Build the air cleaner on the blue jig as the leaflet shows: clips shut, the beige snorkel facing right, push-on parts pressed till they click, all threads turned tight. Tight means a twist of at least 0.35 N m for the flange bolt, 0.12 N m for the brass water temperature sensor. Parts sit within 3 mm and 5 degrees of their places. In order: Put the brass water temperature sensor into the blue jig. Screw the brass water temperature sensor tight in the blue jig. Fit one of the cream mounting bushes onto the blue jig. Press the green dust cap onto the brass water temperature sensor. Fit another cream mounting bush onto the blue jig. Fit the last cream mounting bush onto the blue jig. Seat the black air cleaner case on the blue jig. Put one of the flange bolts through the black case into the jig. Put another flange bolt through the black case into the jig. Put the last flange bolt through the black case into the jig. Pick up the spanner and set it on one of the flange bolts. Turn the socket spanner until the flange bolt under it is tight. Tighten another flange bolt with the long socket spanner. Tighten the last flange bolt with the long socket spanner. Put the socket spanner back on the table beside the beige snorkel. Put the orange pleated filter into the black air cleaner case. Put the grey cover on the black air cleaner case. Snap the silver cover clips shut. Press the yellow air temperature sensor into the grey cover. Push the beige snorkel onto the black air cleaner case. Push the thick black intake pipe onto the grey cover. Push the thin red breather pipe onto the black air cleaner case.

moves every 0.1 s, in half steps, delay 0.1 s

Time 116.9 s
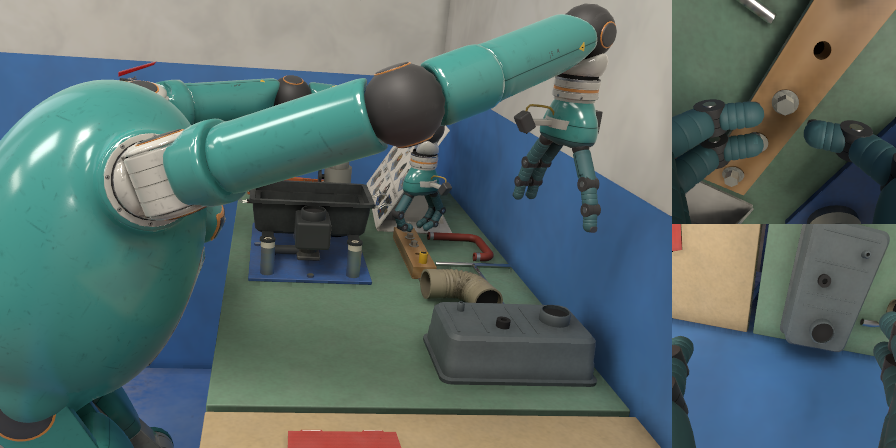C518 R582565489499600500466500594126t500425646i512574647m488574647e521528453 L552625627499600501418499443025t500521629i512480630m488479630e479556630

L500520500501496499500
L499542499501494499500
L499542499
L500528500500498500500
L500514500
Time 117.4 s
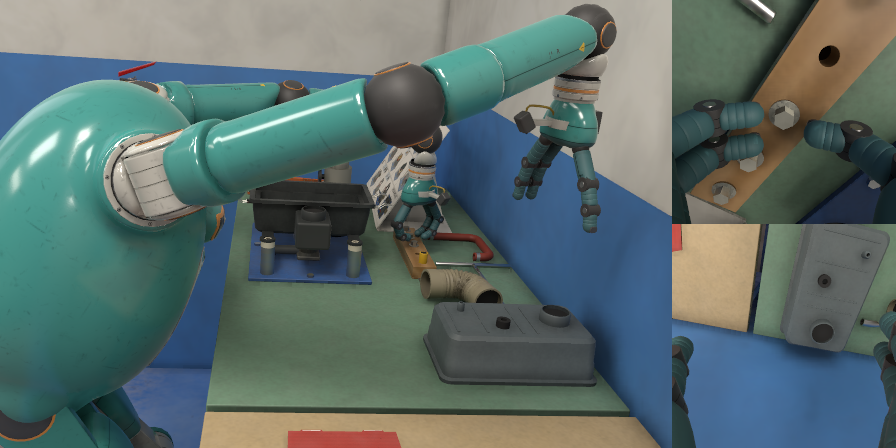C518 R582565489499600500466500594126t500425646i512574647m488574647e521528453 L552631627499600501420500440025t500521629i512480630m488479630e479559631

hold
hold
hold
Lt500495500i500504500m500505500
hold
Li500504500
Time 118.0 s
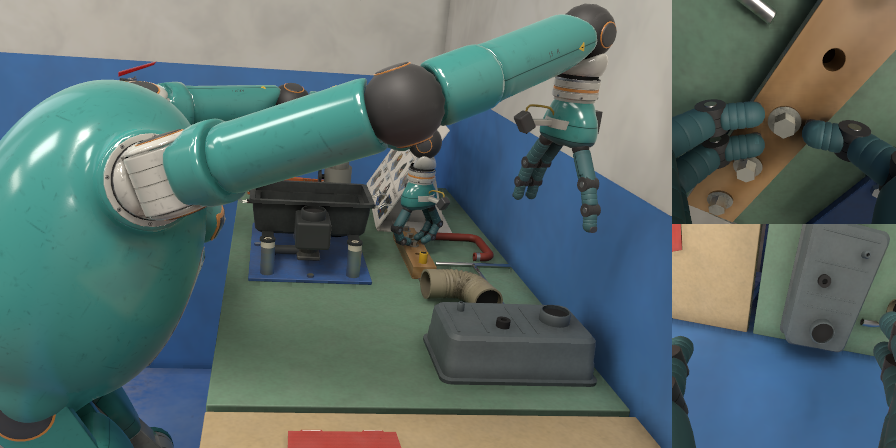C518 R582565489499600500466500594126t500425646i512574647m488574647e521528453 L552634627500600501420500440021t500519629i512481630m488481630e479560631

Lt500497500i500504500m500505500
Li500504500m500505500
Lt500497500i500504500m500505500
Lt500497500i500504500m500505500
Lt500496500i500504500m500505500
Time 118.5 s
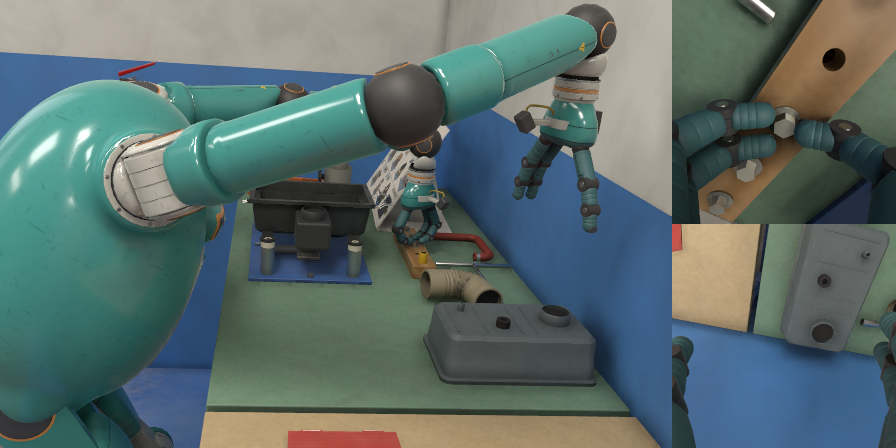C518 R582565489499600500466500594126t500425646i512574647m488574647e521528453 L552634627500600501420500440010t500515630i512487630m488488630e479560631

Lt500496500i500504500m500505500
Lt500501500i500504500m500505500
Li500504500m500504500
Li500505500m500499500
Lt500499499i500499500m500500499
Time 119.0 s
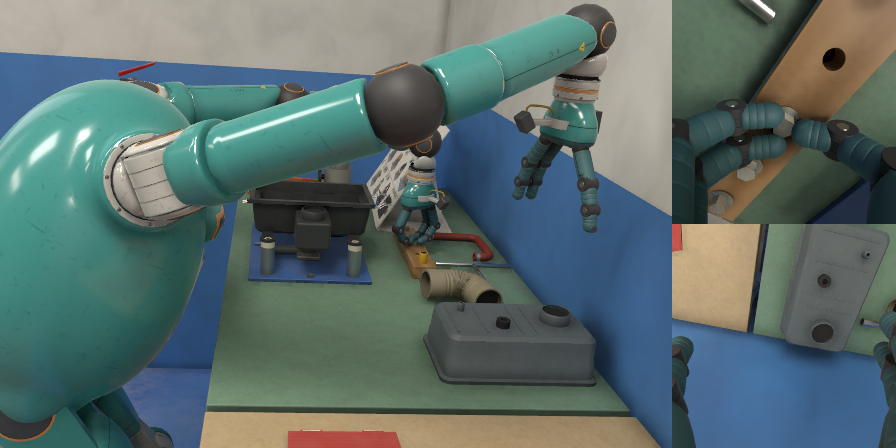C518 R582565489499600500466500594126t500425646i512574647m488574647e521528453 L552633627500600501420500440004t500514630i512492630m488495631e479560631

Lt500496498i500500499m500501499
Lt500495498i500501499m500503499
hold
Li500502499
hold
Lm500503498
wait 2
L499456499
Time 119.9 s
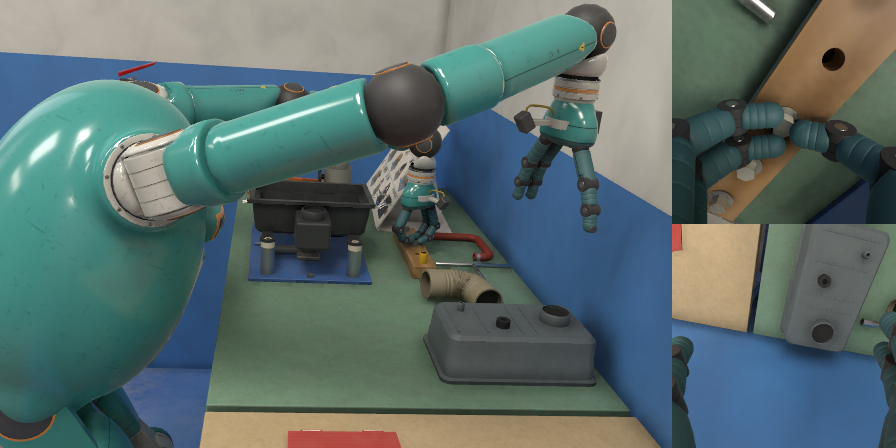C518 R582565489499600500466500594126t500425646i512574647m488574647e521528453 L552633627500600501420500440002t500512629i512492631m488494631e479560631

L493408499
L483382501t500497499i500504498m500503499
L473380499e474426519
L466378501
L456386500t500496498
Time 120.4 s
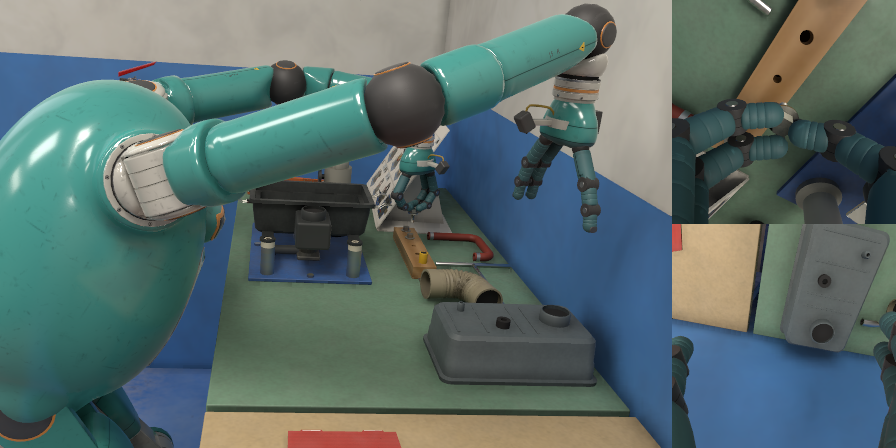C518 R582565489499600500466500594126t500425646i512574647m488574647e521528453 L550614627500600501420501440001t500512629i512492631m488495630e475546635

L426412502i500505497m500502499
L397442502m500503499
L381460504
L378464504t500495497i500506496
L378464504e400474548
